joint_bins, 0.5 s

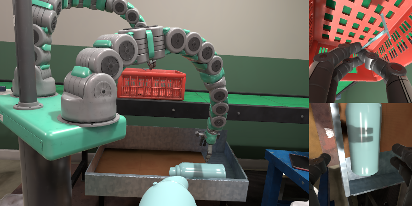R joints 3 26 9 17 34 11 -93, 737 -266 559, 22 30 -93, 68 64 37, 98, tips 0 -58 145, 12 57 146, -12 57 146. L joints -39 4 29 22 -77 20 -66, 682 119 991, 44 -1 -90, 33 93 15, 0, tips 0 4 145, 12 -6 146, -12 -1 144. Camera -316 -799 1061, 73 64 -21, 67 -74 6

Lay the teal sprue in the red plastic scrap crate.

128 128 128 128 128 128 128 198 128 128 128 128 128 128 128 128 128 152 139 125 131 129 111 88 0 128 128 128 128 128 128 128 128 128
